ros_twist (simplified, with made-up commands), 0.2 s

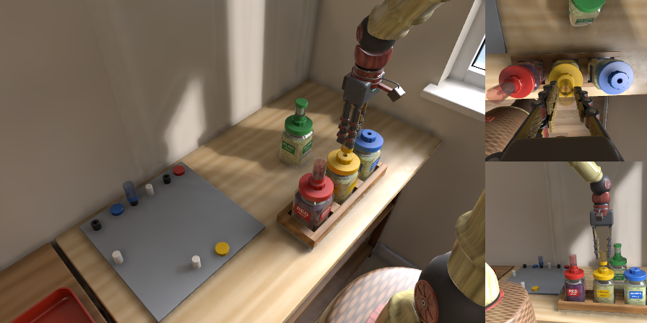R 403 -368 256, 0 0 -100, 0 -100 0, 30. Base. Camera 101 336 854, 51 -51 -70, -71 -70 -1

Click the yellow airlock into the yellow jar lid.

twist: {linear: {x: -0.001, y: 0.003, z: -0.023}, angular: {x: 0.00, y: 0.00, z: 0.00}}
gripper: {position: 0.020}
cmd_vel: {linear: {x: 0.000, y: 0.000}, angular: {z: 0.00}}
